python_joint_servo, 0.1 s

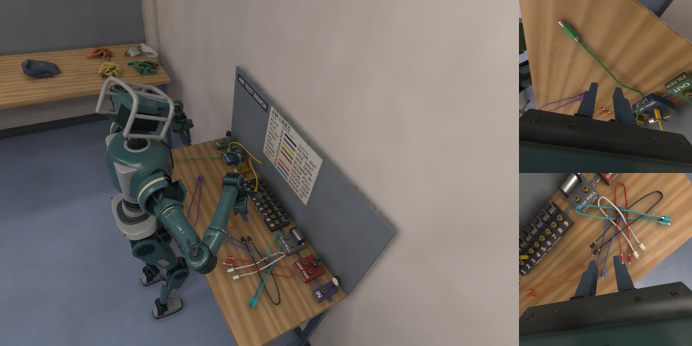R joints 135 89 -110 132 -90 103 -106, 336 -380 288, 26 -16 -95, -54 -84 0, 27. L joints 101 90 -112 119 -77 66 -52, 355 333 127, 8 -37 -92, 97 23 -1, 27. Torso joints 462. Base. Camera -138 -1034 1344, 44 56 -70, 85 -50 13
right.servo_j([2.360, 1.549, -1.927, 2.310, -1.568, 1.802, -1.853])
right.gripper.move(0.027)
left.servo_j([1.756, 1.562, -1.957, 2.072, -1.349, 1.148, -0.913])
left.gripper.move(0.027)
torso.move(0.462)
base.move(0.000, 0.000, 0.000)

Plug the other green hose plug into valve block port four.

left.servo_j([1.739, 1.512, -1.940, 2.019, -1.245, 1.202, -1.173])
